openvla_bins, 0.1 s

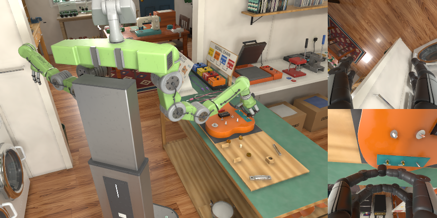R 539 27 1543, 41 67 62, -43 -46 78, 14, tips 18 -14 130, 18 15 130, -18 5 130, -18 -5 129. L -826 -241 1727, -2 43 90, -45 80 -39, 126, tips 18 74 147, 18 -74 147, -18 -74 147, -18 74 147. Base. Camera 966, -5 -85 -52

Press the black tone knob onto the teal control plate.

128 127 131 128 128 127 0 128 128 128 128 128 128 128 128 128 128 128 128 128 128 128 128 128 128 255 128 128 128 128 128 128 128 128 128 128 128 128 128 128 128
